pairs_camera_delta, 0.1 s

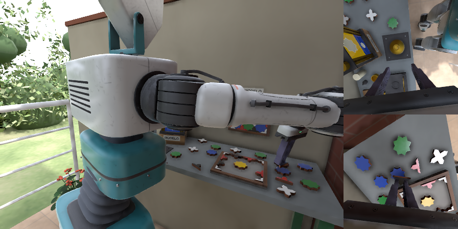R 457 195 694, -9 92 39, -90 9 -43, 15. L -153 4 873, -2 98 22, -48 18 -86, 70. Base. Camera 390, 2 -98 -22

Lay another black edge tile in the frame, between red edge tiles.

R: position x=-41 y=-3 z=+9 rotation rx=+0.1 ry=-16.2 rz=-3.2 grip=-15 | L: position x=+0 y=+0 z=+0 rotation rx=+0.0 ry=+0.0 rz=+0.1 | base forward=+0 left=+0 turn_left=+0.0
